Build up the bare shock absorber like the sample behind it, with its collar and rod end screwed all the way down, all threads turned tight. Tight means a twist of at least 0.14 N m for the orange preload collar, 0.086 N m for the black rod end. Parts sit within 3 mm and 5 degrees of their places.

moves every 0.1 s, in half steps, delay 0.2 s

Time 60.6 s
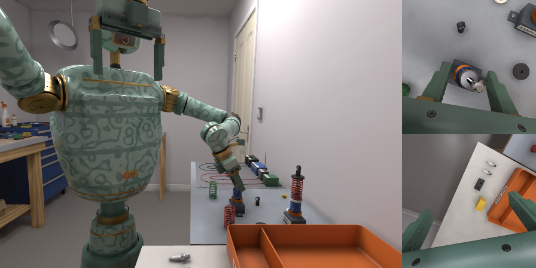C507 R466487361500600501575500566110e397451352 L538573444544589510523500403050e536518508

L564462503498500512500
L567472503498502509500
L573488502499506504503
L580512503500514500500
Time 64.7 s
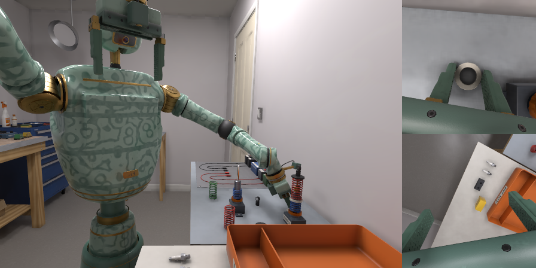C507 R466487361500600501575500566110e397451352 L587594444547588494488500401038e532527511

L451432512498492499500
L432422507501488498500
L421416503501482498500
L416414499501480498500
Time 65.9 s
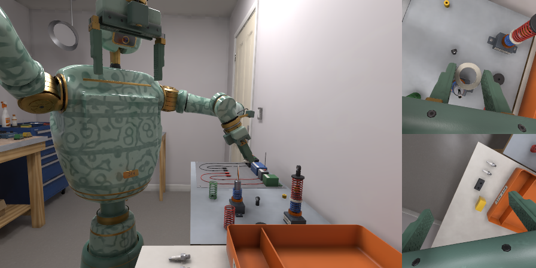C507 R466487361500600501575500566110e397450352 L541547444547588509520499402038e539504508

L483536499
L494554501
L500560500
L500554500
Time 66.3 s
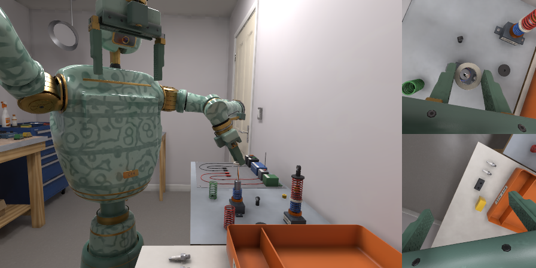C507 R466487361500600501575500566110e397450352 L537554444546588511522500402038e538507506

L497540500
L497520500
L500506500
hold
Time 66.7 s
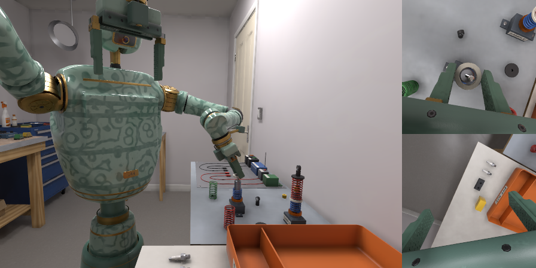C507 R466487361500600501575500566110e397450352 L536564444546588511522500402038e537514506

hold
L497506500
L497512500
L499512502
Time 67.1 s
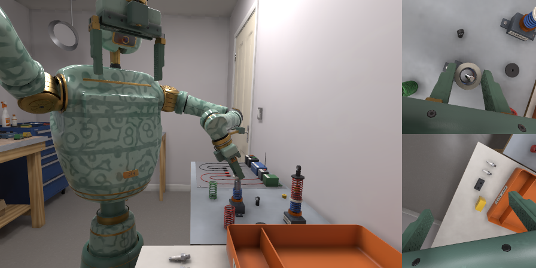C507 R466487361500600501575500566110e397450352 L536564444546588511522500402038e537514506

L500508500
L500506500
L500506500
L499506502
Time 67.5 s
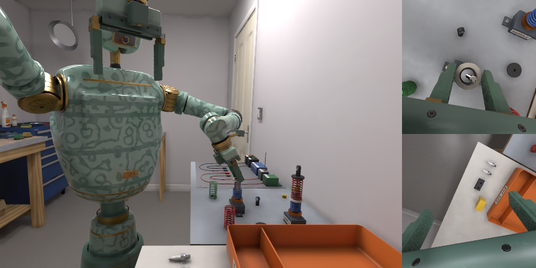C507 R466487361500600501575500566110e397450352 L536567444546588511522500402038e536516507

L497506500
L498504499
L500502500
hold
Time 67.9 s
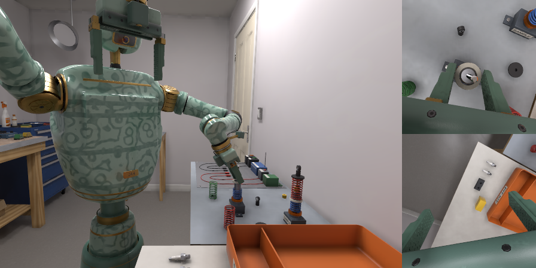C507 R466487361500600501575500566110e397450352 L536568444546588511522500402038e536517506

hold
L499514502
L499528502
L500528500498500499500e490526502
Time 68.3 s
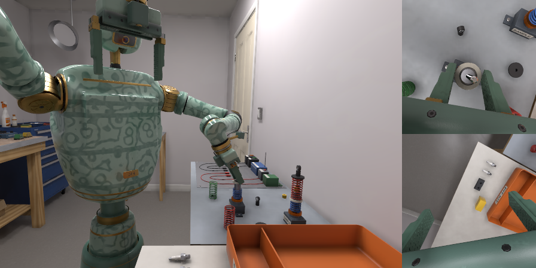C507 R466487361500600501575500566110e397450352 L536570444546588511522500403038e536518507

L498520499
L500510500
hold
hold
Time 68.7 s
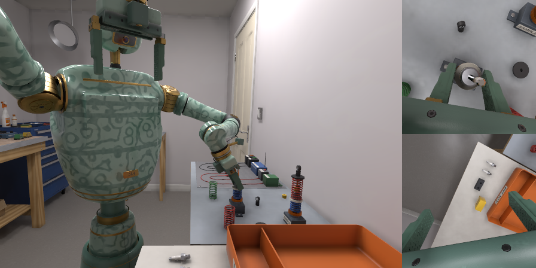C507 R466487361500600500575500566110e397450352 L536574444546588510522500403038e534521507

hold
L500502500500500500517
hold
hold
hold
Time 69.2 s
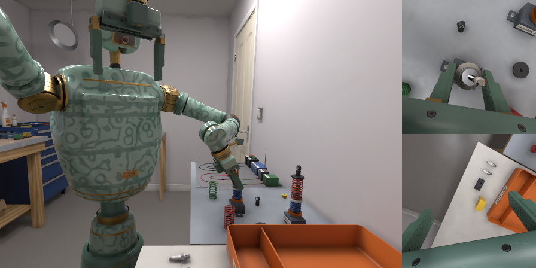C507 R466487361500600501575500566110e397450352 L536574444546588511522500403055e534521507

L505492504499500502500
L518484507499502504500
L531474515498506509500
L544466525497508510500
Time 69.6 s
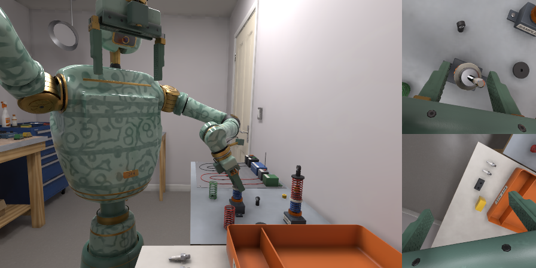C507 R466487361500600501575500566110e397450352 L537573444545589510522500402055e535520509

L552464534497506510497
L557470541498504509500
L564482545499502507493
L575498548500500503500
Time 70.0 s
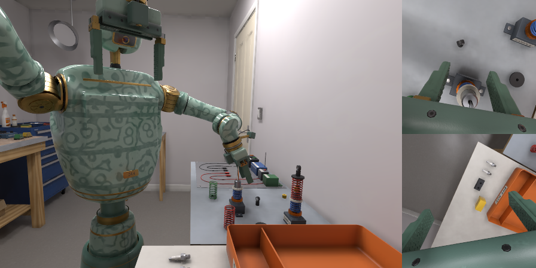C507 R466487361500600501575500566110e397450352 L549566451538592506517499401052e535515521

L581516550501498498493
L584532552501496493500
L584542552500496490497
L584544552503496490500
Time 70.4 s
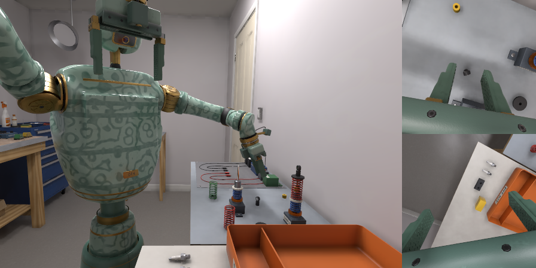C507 R466487361500600501575500566110e397450352 L565568460537593507518500402038e532514530

L581544550503496490500
L573542544502496491500
L555538534501496493500
L532532521499498494500
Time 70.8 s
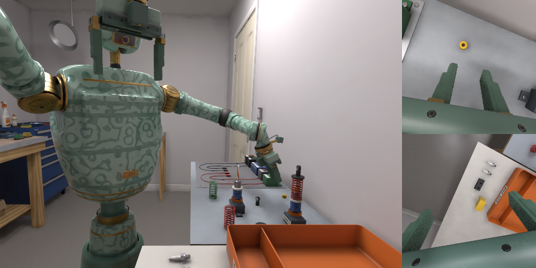C507 R466487361500600501575500566110e397450352 L583578472543590510521500402035e531516532

L515520510
L505508504
hold
hold
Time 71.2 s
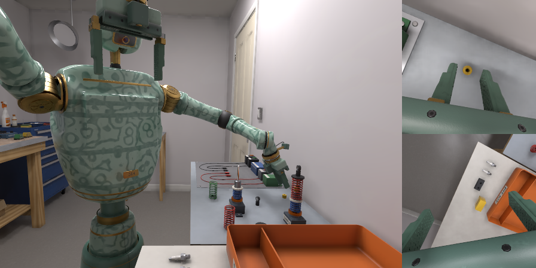C507 R466487361500600501575500566110e397450352 L590584476545589510523500403035e530518532

L498500499
L500506500501500498500
L503520500
L504532498
L504542498
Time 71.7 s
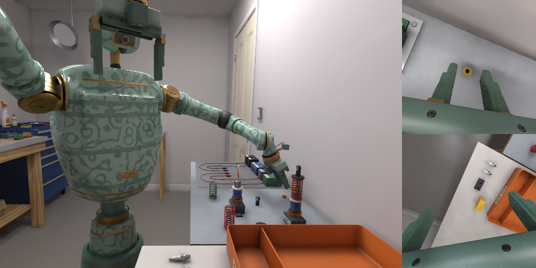C507 R466487361500600501575500566110e397450352 L590586476546588511523500403035e530519531

L503540500
L500530500
L500516500
L500506500
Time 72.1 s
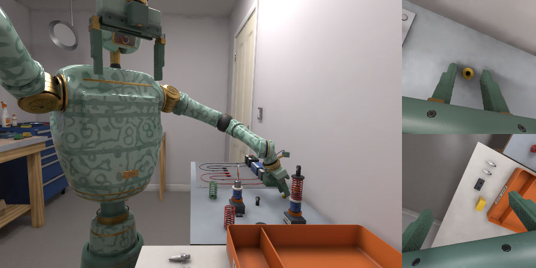C507 R466487361500600501575500566110e397450352 L591594475546588511523500403035e530522529

hold
hold
L499498502500500500490
hold
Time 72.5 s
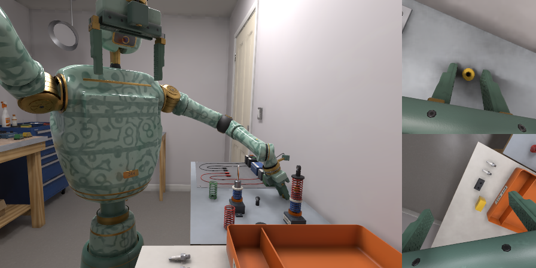C507 R466487361500600501575500566110e397450352 L591595475546588511523500403035e530523528

hold
hold
L500498500500500500475
hold
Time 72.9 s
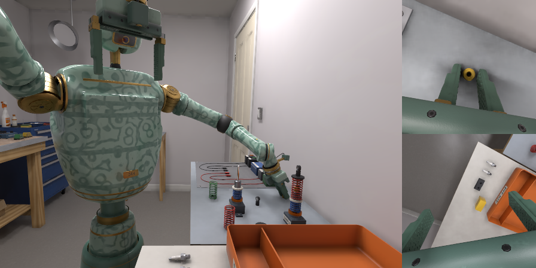C507 R466487361500600501575500566110e397450352 L591595476546588511523500403025e530523528

hold
L498500499
hold
hold
hold
